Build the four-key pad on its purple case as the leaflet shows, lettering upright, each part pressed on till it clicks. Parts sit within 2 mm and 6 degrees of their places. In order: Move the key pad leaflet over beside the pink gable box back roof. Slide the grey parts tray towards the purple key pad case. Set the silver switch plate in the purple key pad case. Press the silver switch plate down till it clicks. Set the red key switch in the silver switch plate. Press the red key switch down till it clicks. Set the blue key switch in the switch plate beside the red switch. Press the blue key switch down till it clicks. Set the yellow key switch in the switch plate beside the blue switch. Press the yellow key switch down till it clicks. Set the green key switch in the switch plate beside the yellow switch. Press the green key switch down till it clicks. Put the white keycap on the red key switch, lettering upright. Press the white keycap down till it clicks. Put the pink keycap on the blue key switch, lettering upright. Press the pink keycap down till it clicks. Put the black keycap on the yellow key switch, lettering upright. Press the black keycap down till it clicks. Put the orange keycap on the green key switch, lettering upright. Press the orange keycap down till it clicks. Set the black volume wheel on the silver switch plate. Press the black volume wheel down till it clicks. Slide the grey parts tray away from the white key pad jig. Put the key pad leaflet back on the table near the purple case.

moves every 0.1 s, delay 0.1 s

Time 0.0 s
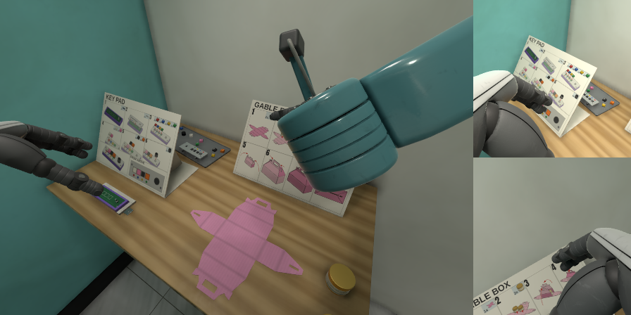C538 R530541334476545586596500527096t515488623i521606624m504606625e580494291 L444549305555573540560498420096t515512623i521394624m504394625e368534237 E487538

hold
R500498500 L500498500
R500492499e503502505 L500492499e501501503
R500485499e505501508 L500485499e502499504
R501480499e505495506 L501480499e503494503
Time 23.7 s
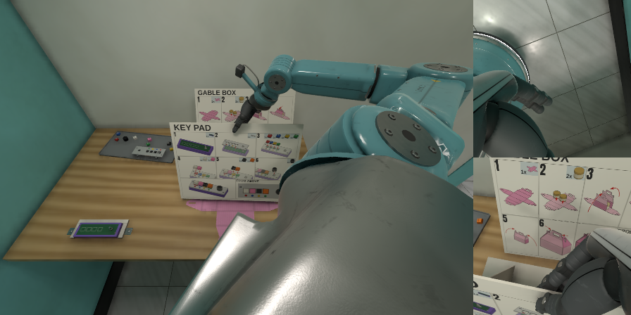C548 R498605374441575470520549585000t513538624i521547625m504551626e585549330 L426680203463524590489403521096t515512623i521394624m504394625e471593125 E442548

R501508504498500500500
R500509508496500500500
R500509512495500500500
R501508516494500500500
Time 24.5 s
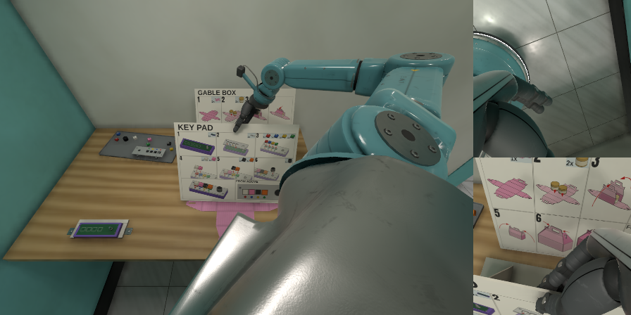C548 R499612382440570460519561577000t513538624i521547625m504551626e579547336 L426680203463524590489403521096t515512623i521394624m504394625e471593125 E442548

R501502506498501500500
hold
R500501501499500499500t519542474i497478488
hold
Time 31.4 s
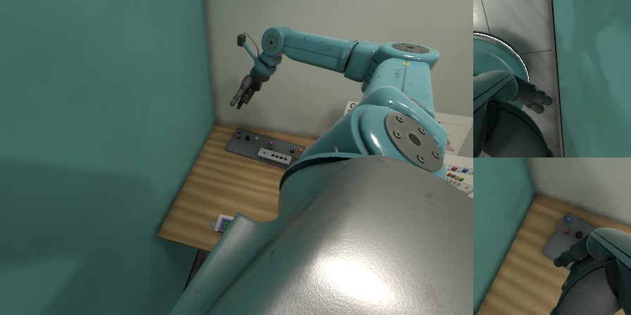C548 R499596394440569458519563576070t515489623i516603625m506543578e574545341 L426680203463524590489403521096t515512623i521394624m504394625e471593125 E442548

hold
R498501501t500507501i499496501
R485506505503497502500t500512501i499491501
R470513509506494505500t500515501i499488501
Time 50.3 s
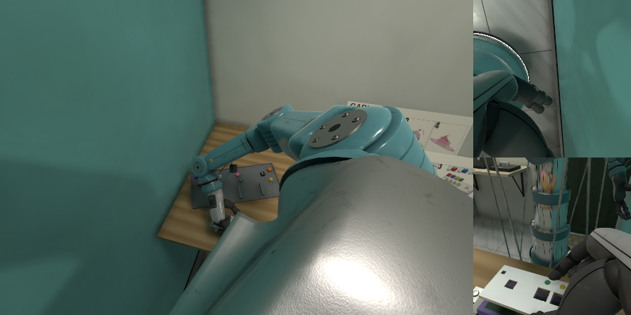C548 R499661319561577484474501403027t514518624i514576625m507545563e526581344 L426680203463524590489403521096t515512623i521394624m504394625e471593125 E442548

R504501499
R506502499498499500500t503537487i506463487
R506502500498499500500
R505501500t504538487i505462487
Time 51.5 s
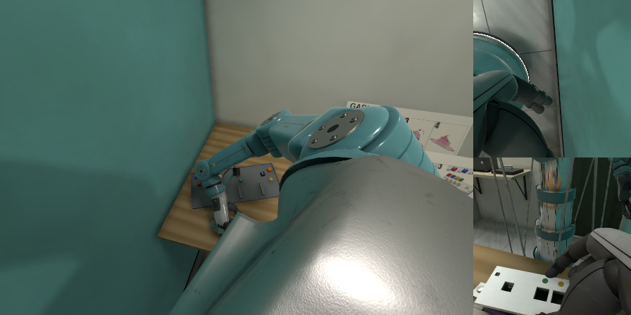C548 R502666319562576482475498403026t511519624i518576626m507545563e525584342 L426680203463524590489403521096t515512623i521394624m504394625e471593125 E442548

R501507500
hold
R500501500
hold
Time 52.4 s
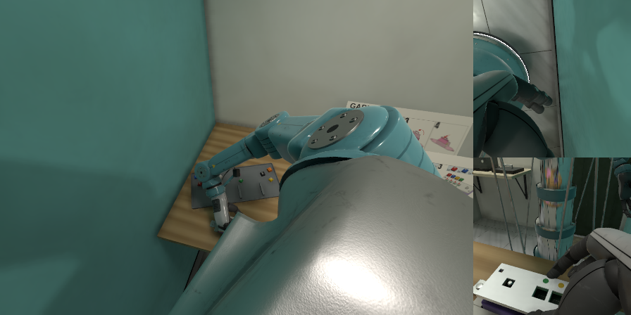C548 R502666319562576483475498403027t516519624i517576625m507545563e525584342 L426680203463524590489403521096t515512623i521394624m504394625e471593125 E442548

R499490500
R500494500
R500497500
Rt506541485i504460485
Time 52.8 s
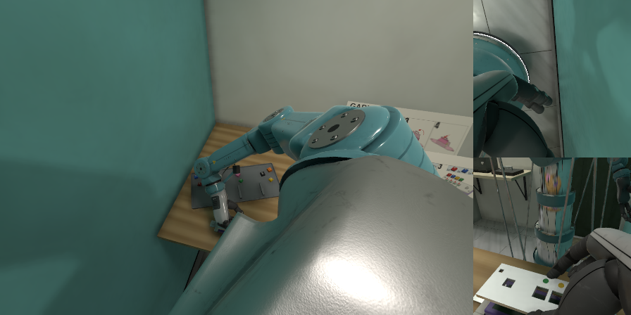C548 R502662319562576483475498403027t516519624i517576625m507545563e527582343 L426680203463524590489403521096t515512623i521394624m504394625e471593125 E442548

hold
hold
R500504501500501502500
R500508501501502504500t502540485i506461486
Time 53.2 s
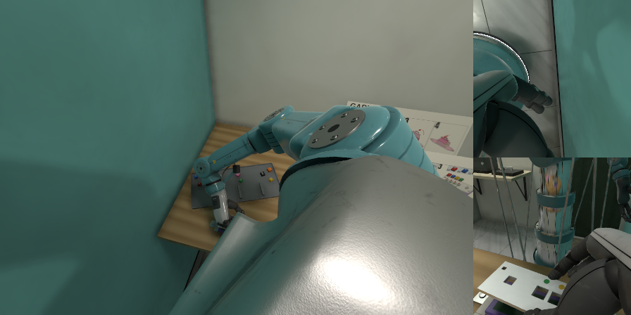C548 R502662319562576483475498403027t519518624i514576625m507545563e527581343 L426680203463524590489403521096t515512623i521394624m504394625e471593125 E442548

R500509501t501539486i506462487
R500508500
R499507500t501540485i504461485
R500506500
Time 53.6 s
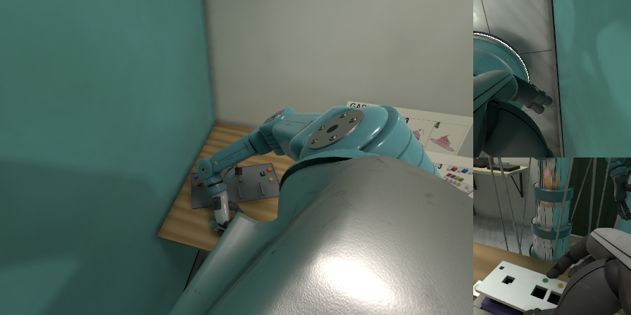C548 R501666319559579482473498404027t518519624i517576626m507545563e527583343 L426680203463524590489403521096t515512623i521394624m504394625e471593125 E442548

R500505500t502541485i504460485
R500505500501500500500
hold
Rt501540486i506461486
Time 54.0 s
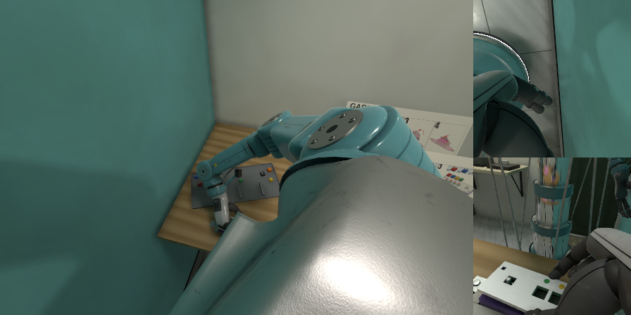C548 R501668319559579482473499404027t518519624i514576625m507545563e526584342 L426680203463524590489403521096t515512623i521394624m504394625e471593125 E442548

hold
Rt500539486i505462486
Rt500540486i505461486
R501498499t501540485i502460484
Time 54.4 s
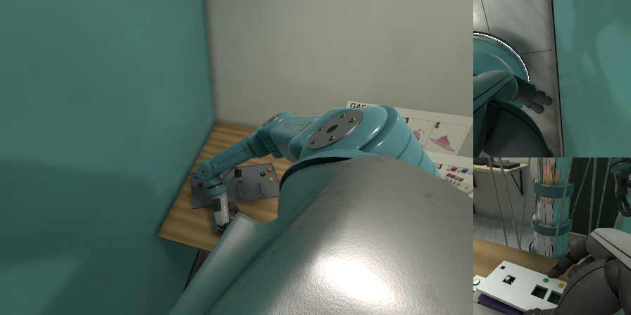C548 R501668319559579483473499404027t518519624i519576626m507545563e526584342 L426681203463524590489403521096t515512623i521394624m504394625e471593125 E442548

R501493499
R499488500
R499487500
R499490500t504540486i506461486
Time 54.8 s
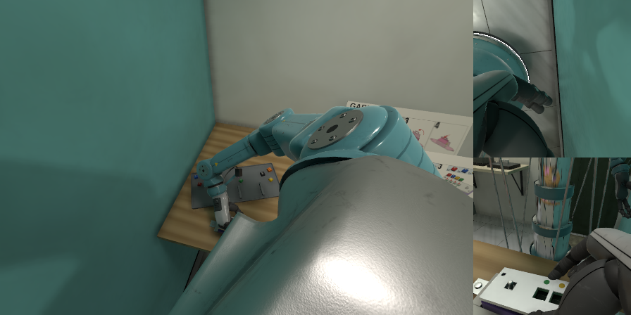C548 R502666319559579483474499404027t515519624i514576625m507545563e527582343 L426680203463524590489403521096t515512623i521394624m504394625e471593125 E442548

R498494501
R499497501
Ri502460485
R500499500
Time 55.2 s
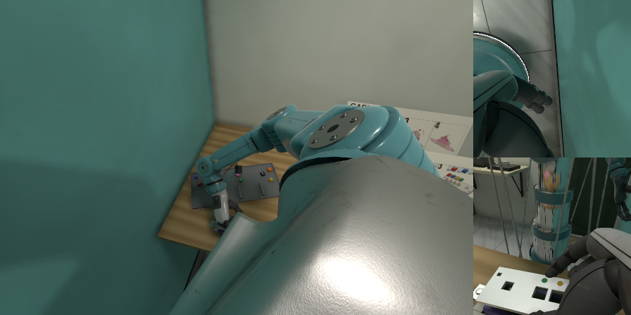C548 R501663319559579483473499404027t514519624i519576626m507545563e528581344 L426680203463524590489403521096t515512623i521394624m504394625e471593125 E442548

Rt507540485i502459484
R500500500500501500500
R499503500503504500500
R499505500505507499500
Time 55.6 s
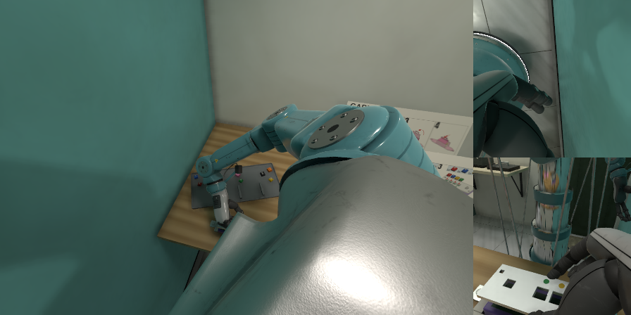C548 R501663319559579482473499404027t516519624i515576625m507545563e529581344 L426680203463524590489403521096t515512623i521394624m504394625e471593125 E442548

R499506500504506499500i505460485
R500507500
R500507500
R500507500
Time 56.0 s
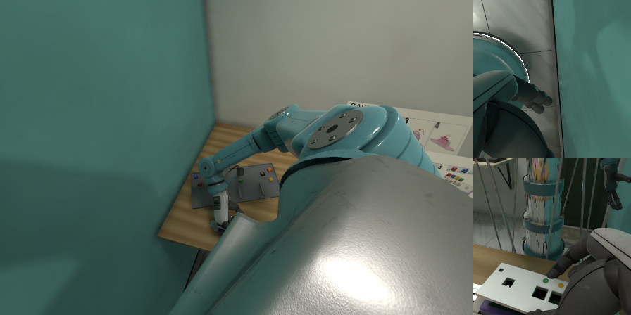C548 R501665319559579482466504406027t516519624i517576626m507545563e530581344 L426680203463524590489403521096t515512623i521394624m504394625e471593125 E442548

R500506499
R500504499
R500502500
hold
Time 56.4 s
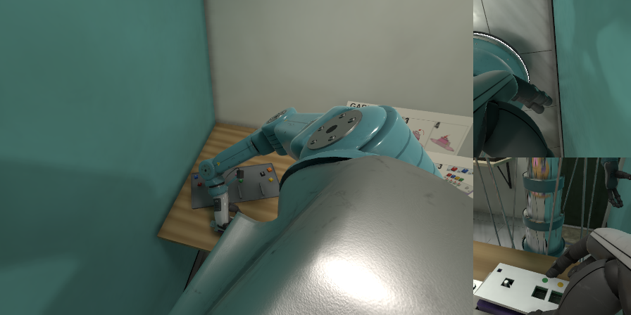C548 R501668319559579482466504406027t516519624i518576626m507545563e528582343 L426680203463524590489403521096t515512623i521394624m504394625e471593125 E442548

hold
R500497500
R500493500e501493505
R500490500
R500489500
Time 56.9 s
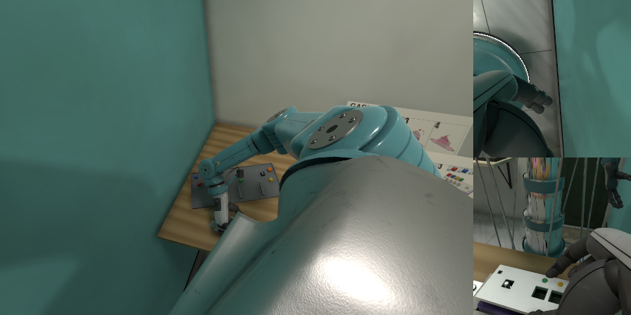C548 R501666319559579482466504406027t516519624i518576626m507545563e529581344 L426680203463524590489403521096t515512623i521394624m504394625e471593125 E442548

R500491500t506541485
R500494500
R500497500
hold
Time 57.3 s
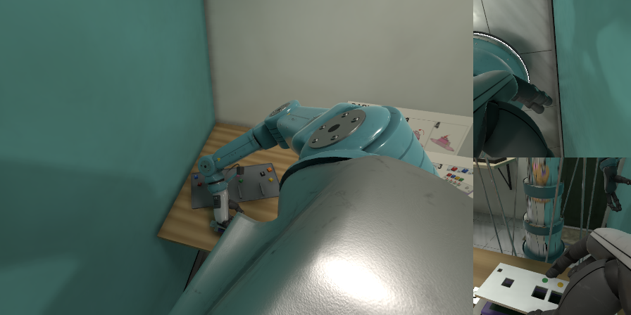C548 R501663319559579482466504406027t517519624i518576626m507545563e530579345 L426680203463524590489403521096t515512623i521394624m504394625e471593125 E442548

hold
R500501500498497500500
R500502500497495501500
R500502500498495501500
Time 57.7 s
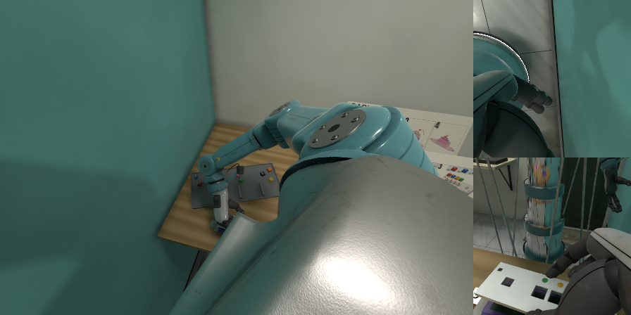C548 R501663319559579482467503405027t517519624i518576626m507545563e530579345 L426680203463524590489403521096t515512623i521394624m504394625e471593125 E442548

R500502501499497501500
R500503500499498501500
R500505500
R500506500
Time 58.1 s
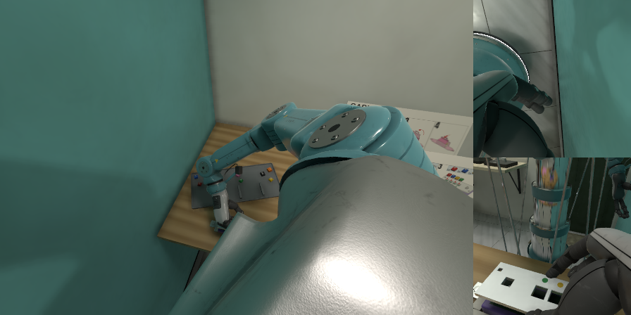C548 R501664319558580483472500404027t517519624i518576626m507545563e528580344 L426680203463524590489403521096t515512623i521394624m504394625e471593125 E442548

R500505500
R500504500
R500503500
hold
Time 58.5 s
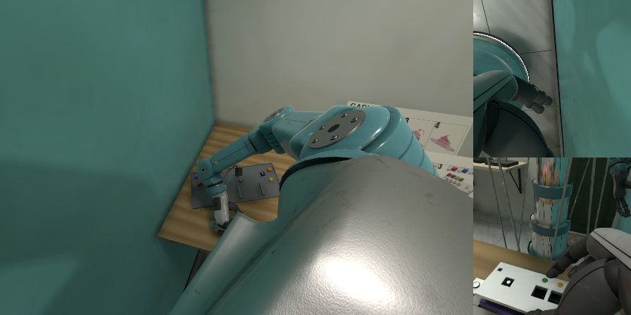C548 R501666319558580483473500404027t517519624i518576626m507545563e527582343 L426680203463524590489403521096t515512623i521394624m504394625e471593125 E442548

hold
hold
R499500500
R499501500499500499500
hold
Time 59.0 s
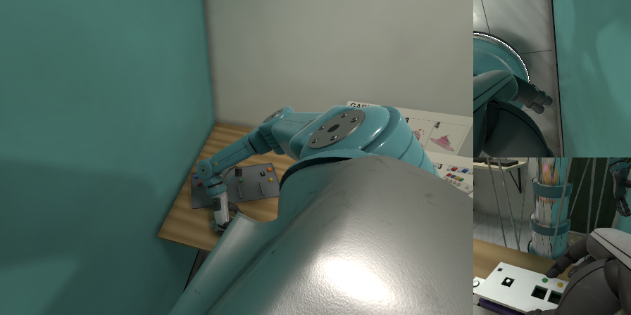C548 R501667319558579483473500404027t517519624i518576626m507545563e527582343 L426680203463524590489403521096t515512623i521394624m504394625e471593125 E442548

R500502500500500500500
R500502500t506541485
R500503500
hold
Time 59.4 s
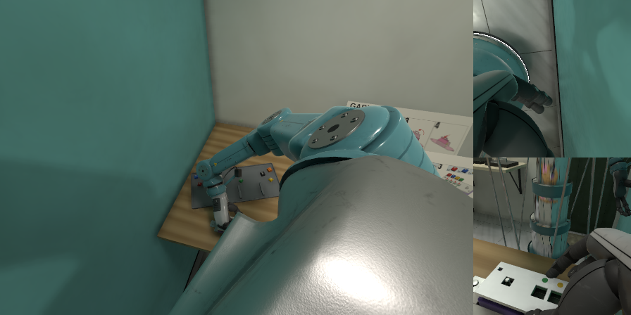C548 R501667319559579483473500404027t518518624i518576626m507545563e526583343 L426680203463524590489403521096t515512623i521394624m504394625e471593125 E442548

R500502500
hold
hold
R500499500t502538487i502462487
R500497500t501531491i500469491
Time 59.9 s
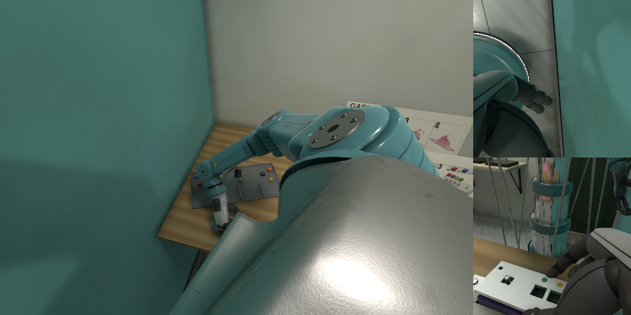C548 R501668319559579483473500404027t520518624i518576626m507545563e525583342 L426680203463524590489403521096t515512623i521394624m504394625e471593125 E442548

R500496500t501526493i500475493
R500496500t501522495i501479495
Rt500520496i503482497
Rt499518497i502483497
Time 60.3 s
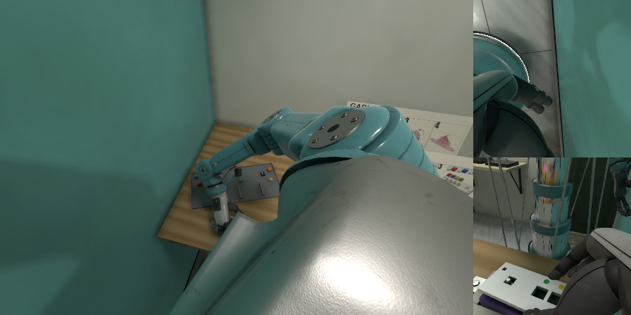C548 R501667319559579483473500404028t520518624i514576625m507545563e526582343 L426680203463524590489403521096t515512623i521394624m504394625e471593125 E442548

Rt499517497i502485497
Rt499516497i502486498
Rt499515497
R500499500498499500500i502487498
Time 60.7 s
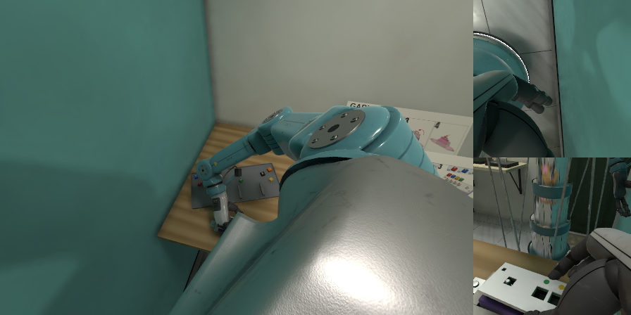C548 R501667319559579483473500404028t519517624i514577625m507545563e526582343 L426680203463524590489403521096t515512623i521394624m504394625e471593125 E442548

R500499500497497499500t499514498
R499500499497495499500t499513498
R500501499496495498500
R500501499497496499500
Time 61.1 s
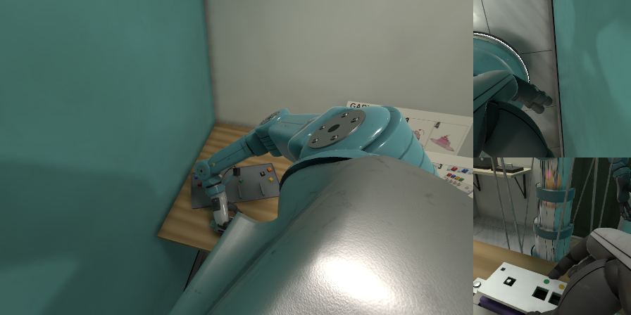C548 R501666319560578483477497403028t517517624i515577625m507545563e524583342 L426680203463524590489403521096t515512623i521394624m504394625e471593125 E442548

R500501500498497499500
R500500500
hold
hold
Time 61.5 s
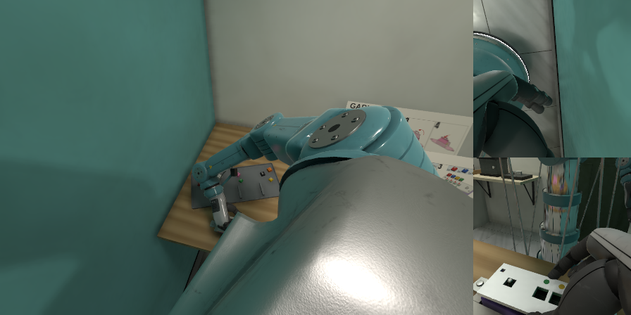C548 R501667319562576483481493402028t516517624i515577625m507545563e521585341 L426680203463524590489403521096t515512623i521394624m504394625e471593125 E442548

hold
R500499500502502501500
R500498500504503502500
R501499501503503501500
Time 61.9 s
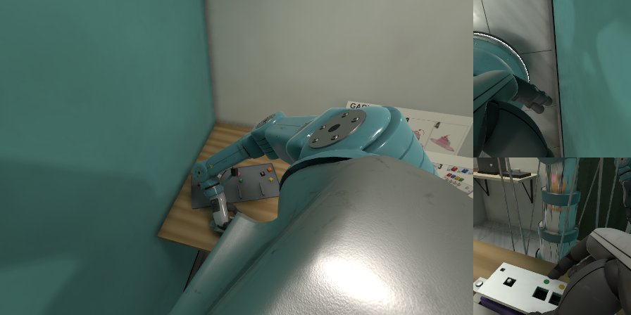C548 R501666319561577483479495402028t516517624i515577625m507545563e522584341 L426680203463524590489403521096t515512623i521394624m504394625e472593125 E442548

R501500501502503501500
hold
hold
R500501499500500501500t499513498
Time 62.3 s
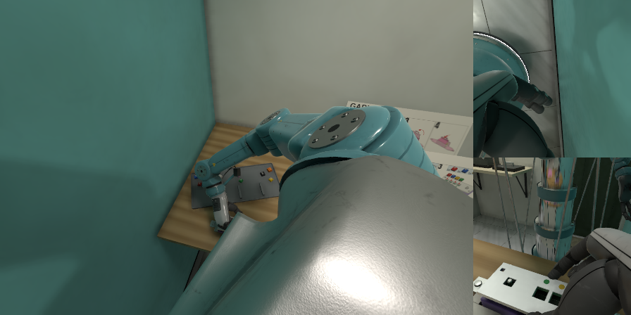C548 R501666319560579483476498403028t516517624i515577625m507545563e525583342 L426680203463524590489403521096t515512623i521394624m504394625e471593125 E442548

R500501499500500502500
R500501500
R500501500
R500502500
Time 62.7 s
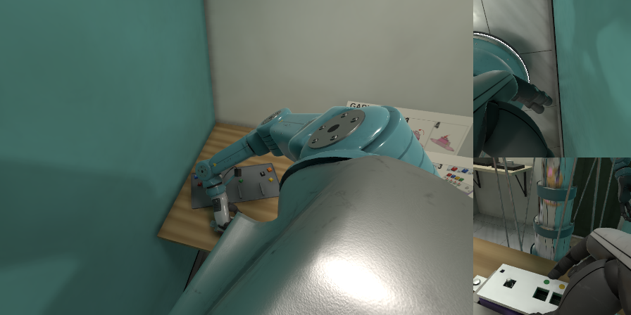C548 R501667319558580484476497403028t515517624i515577625m507545563e525583343 L426680203463524590489403521096t515512623i521394624m504394625e471593125 E442548

R500502500
R500502500
R500503500
hold
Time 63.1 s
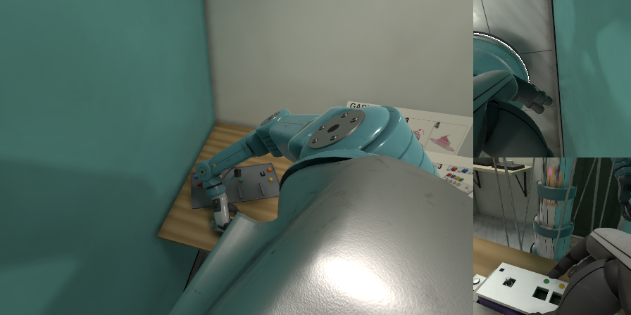C548 R501668319558580483476497403028t515517624i515577625m507545563e525583342 L426680203463524590489403521096t515512623i521394624m504394625e471593125 E442548

hold
R501500500
R501499500
R501499500501501500500
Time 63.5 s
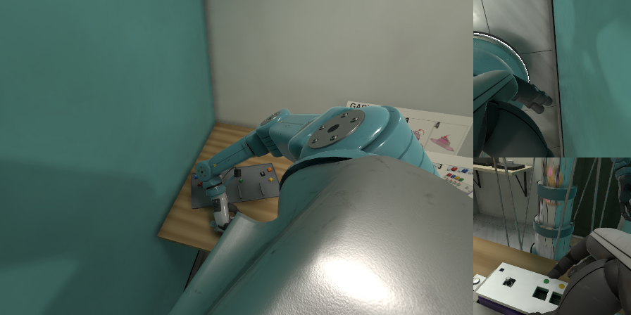C548 R501667319558580484476497403028t516517624i515577625m507545563e525583342 L426680203463524590489403521096t515512623i521394624m504394625e471593125 E442548

R500500500501502500500
R500500500500502500500
hold
hold
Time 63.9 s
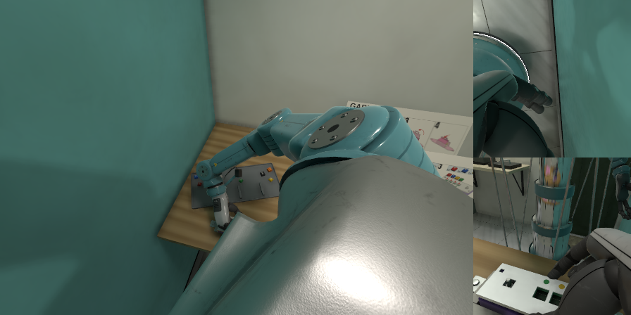C548 R501667319558580483474498403029t515517624i515577625m507545563e526583343 L426680203463524590489403521096t515512623i521394624m504394625e471593125 E442548

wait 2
R500499500500501500500
R501499501
R501499501
R500499500
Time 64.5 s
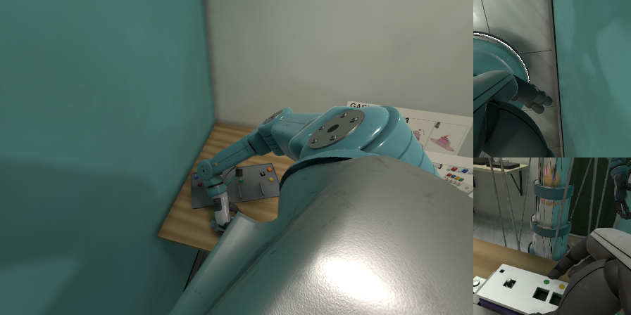C548 R501667319558580482473498404029t515517624i515577625m507545563e526583343 L426680203463524590489403521096t515512623i521394624m504394625e471593125 E442548

hold
hold
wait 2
R500501500
R500502500
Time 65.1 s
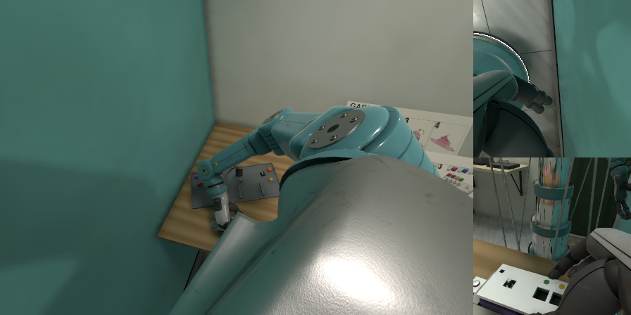C548 R501667319558580482473498404029t515517624i515577625m507545563e526582343 L426680203463524590489403521096t515512623i521394624m504394625e471593125 E442548

hold
R500501500
R500501500
R500502500
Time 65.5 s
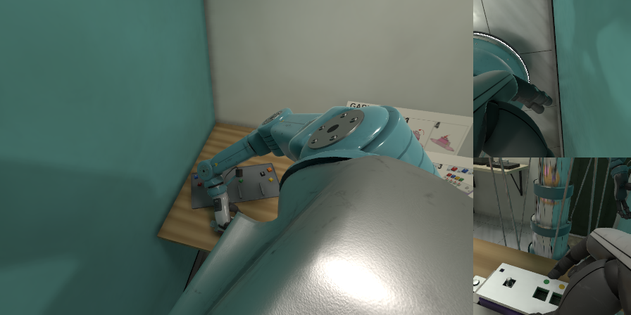C548 R501668319558580482473498404029t515517624i515577625m507545563e526583343 L426680203463524590489403521096t515512623i521394624m504394625e471593125 E442548

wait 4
Rt501507499i501494499
Rt500499500i500499500
Ri500501500
Rt500498500i500501500
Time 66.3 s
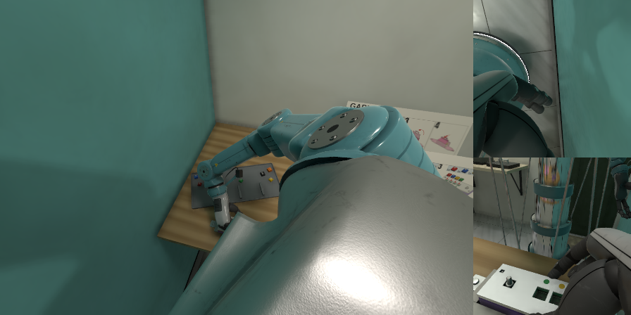C548 R501668319558580482473498404030t515517624i515578625m507545563e526583342 L426680203463524590489403521096t515512623i521394624m504394625e471593125 E442548

Rt500498500i500502500
Rt500497500i500502500
Rt500493500i500507500m500499504
Ri500506500m500499506
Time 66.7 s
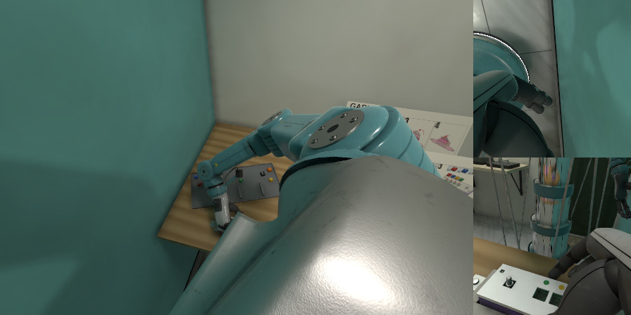C548 R501668319558580482473498404034t515513624i515581625m507545563e526583342 L426680203463524590489403521096t515512623i521394624m504394625e471593125 E442548

Rm500500506
Ri500501500m500500506
R500498500m500500505
R500494500m500499504
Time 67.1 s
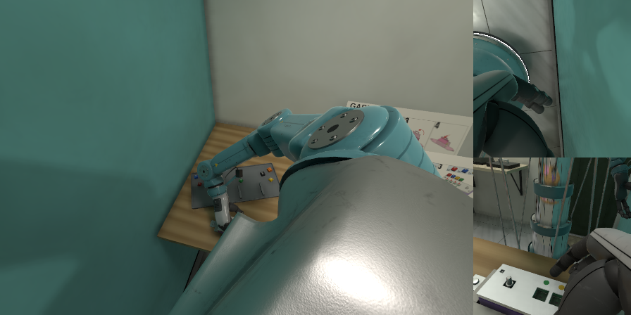C548 R501668319558580482473498404042t515508624i515586625m507544571e526583342 L426680203463524590489403521096t515512623i521394624m504394625e471593125 E442548

R501490506
R502488517
R503492523
R503500521
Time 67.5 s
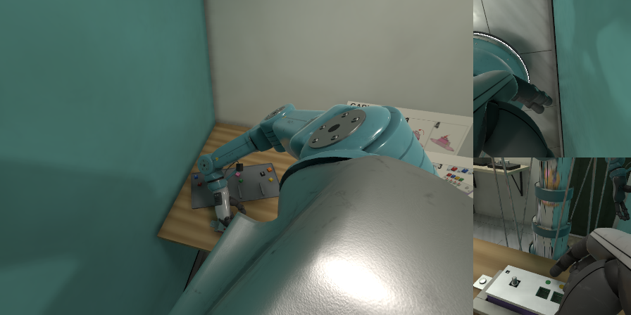C548 R502664324558580482473498404042t515508624i515586625m507543574e527581344 L426680203463524590489403521096t515512623i521394624m504394625e471593125 E442548

R501506514
R500510506
R500512501
R501514500
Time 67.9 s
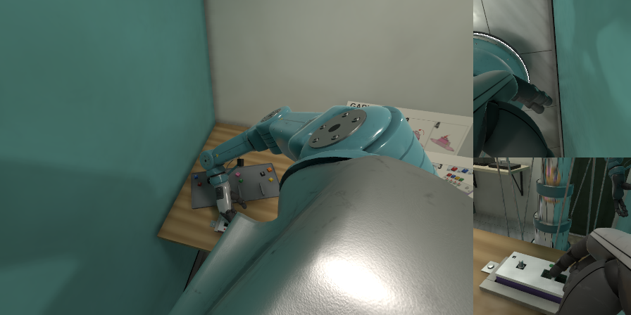C548 R502666328558580481473497404042t515508624i516585625m507543574e525582343 L426680203463524590489403521096t515512623i521394624m504394625e471593125 E442548

R502516500
hold
R504508499
R504500498
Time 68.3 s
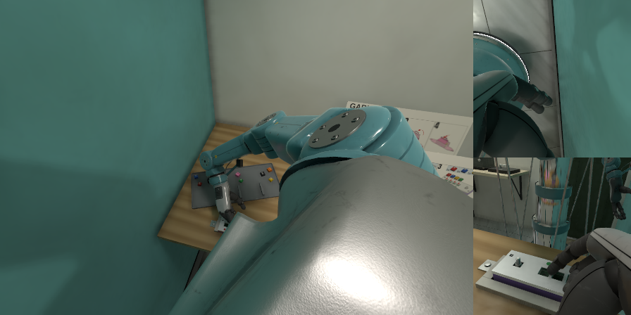C548 R502667329557579479473494404042t515508624i520585625m507543574e522584342 L426681203463524590489403521096t515512623i521394624m504394625e471593126 E442548

R504491499i495500500
R503483499i495500500
R500483500i499500500
R500491500i501500500
